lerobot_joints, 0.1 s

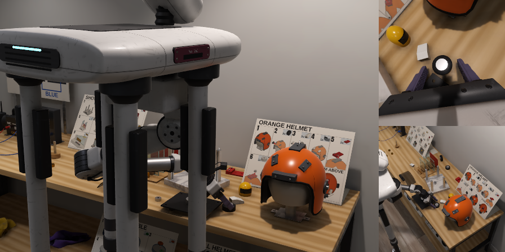R joints -107 66 122 138 130 48 0, 585 21 32, 51 -40 -76, -63 -78 -1, 73. Torso joints 677. Base. Camera -810 -756 752, 80 54 -26, 57 -82 2
{"j1.pos": -106.8, "j2.pos": 66.0, "j3.pos": 122.5, "j4.pos": 138.4, "j5.pos": 130.1, "j6.pos": 48.4, "j7.pos": 0.1, "grip.pos": 67, "t1.pos": 676.7, "forward.pos": 0.0, "left.pos": 0.0, "turn_left.pos": 0.0}

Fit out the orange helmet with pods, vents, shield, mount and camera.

{"j1.pos": -105.5, "j2.pos": 64.3, "j3.pos": 123.1, "j4.pos": 136.8, "j5.pos": 131.9, "j6.pos": 48.5, "j7.pos": -0.5, "grip.pos": 67, "t1.pos": 676.7, "forward.pos": 0.0, "left.pos": 0.0, "turn_left.pos": 0.0}
